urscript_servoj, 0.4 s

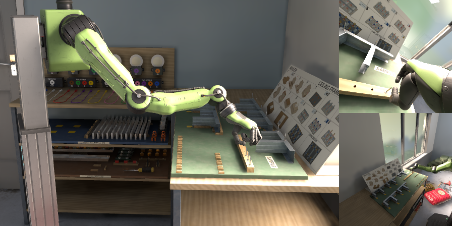R joints 29 34 64 -63 39, 589 -538 76, 3 -14 -99, 66 -74 12, 5, tips 18 33 106, 18 62 108, 6 43 74, -10 41 66. Torso joints 790. Base. Camera -201 -1597 579, 39 88 -28, 91 -41 0
servoj([0.5020, 0.5916, 1.1205, -1.0999, 0.6746])
rq_move(243)
set_thumb([0.018, 0.033, 0.106])
set_index([0.018, 0.062, 0.108])
set_middle([0.006, 0.043, 0.074])
set_ring([-0.010, 0.041, 0.066])
set_torso([0.790])
set_base([0.000, 0.000, 0.0000])

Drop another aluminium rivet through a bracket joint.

servoj([0.4951, 0.5671, 1.0328, -0.9849, 0.6446])
set_thumb([0.018, 0.033, 0.107])
set_ring([-0.010, 0.041, 0.065])
